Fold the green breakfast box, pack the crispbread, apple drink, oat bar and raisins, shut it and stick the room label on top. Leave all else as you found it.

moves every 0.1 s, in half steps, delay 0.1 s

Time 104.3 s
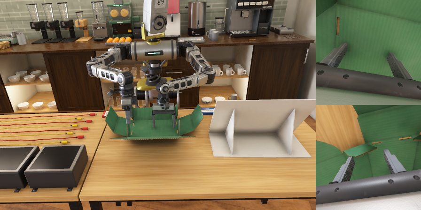C528 R455655508500600491497509600069e405603565 L498677522499598481400500505095e563621565

R497534544518500500500
R497544536516500500478
R496544518
R496534496508500500489 L506528500
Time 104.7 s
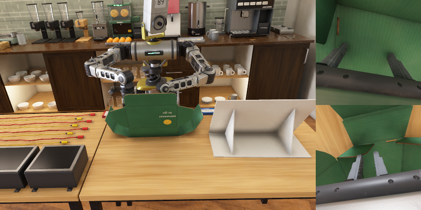C528 R455656516500600497497503600026e402604566 L498677522499598480400500505095e563621565

L506518500
L506506500
L506490498504496500500
L504468496502496500500
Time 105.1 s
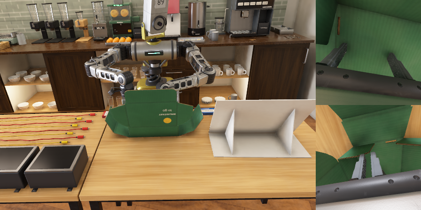C528 R454657516500600499497501600013e402604566 L499677522500598482400500504096e563620565

L500434494502494502500
L502410494502492500460e502454490
L508406502504492500460e504448490
R498530496 L516418516508494500460
